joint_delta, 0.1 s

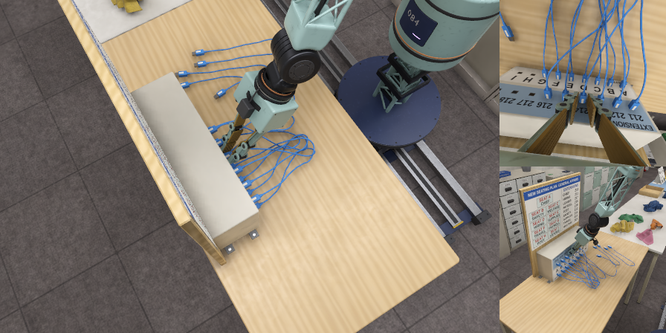R joints -9 43 115 28 -9 -20, 884 107 158, 50 0 -86, 0 100 0, 24. Torso joints 194. Camera 1017 463 1093, -15 -30 -94, -86 51 -2

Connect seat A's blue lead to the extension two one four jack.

R500500501500498501502
